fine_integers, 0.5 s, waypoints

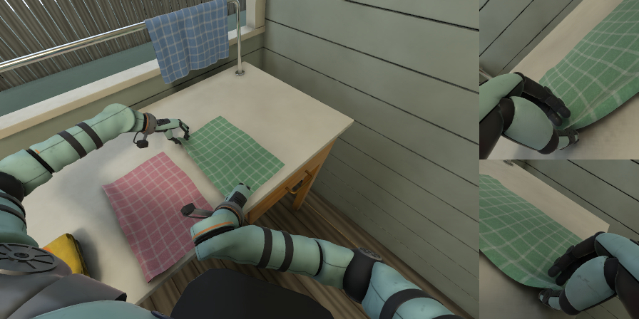R 360 127 861, 31 24 -92, 90 -38 21, 16, tips 12 25 104, 18 54 105, 3 53 105. L 520 375 860, 11 -20 -97, -82 54 -20, 15, tips 12 -26 105, 18 -53 105, 3 -53 105. Base. Head 17 46. Camera 134 27 1360, 57 20 -80, 29 -96 -4
36014,12691,86068,-25197,-17395,-6251,1582,1249,2502,10436,1783,5383,10518,335,5304,10529,52028,37452,86019,-14613,27542,-3566,1458,1230,-2588,10463,1769,-5320,10532,333,-5292,10526,0,0,0,3011,8003

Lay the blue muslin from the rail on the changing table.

33222,14400,86293,-23282,-18778,-5381,2774,1234,1971,10438,1786,6007,10518,331,5922,10535,49261,39209,86277,-15465,27478,-2778,2733,1222,-1994,10469,1774,-5808,10533,329,-5888,10528,-6,-1,-6,2987,7988
